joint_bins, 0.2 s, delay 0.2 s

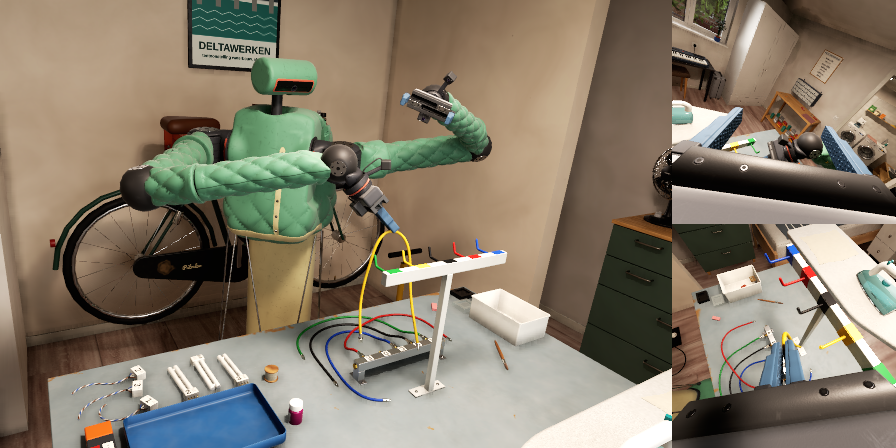R joints 88 -3 -76 93 -86 60 -24, 573 456 409, -16 68 -72, 89 41 18, 6. L joints 81 122 -43 143 79 -31 -120, 448 502 686, 99 -11 -7, -9 -95 29, 110. Torso joints 709. Camera 1736 471 784, -94 -13 -31, -16 98 8

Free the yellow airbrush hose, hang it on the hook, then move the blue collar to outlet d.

128 128 128 127 128 129 126 0 128 128 128 128 128 128 128 255 128
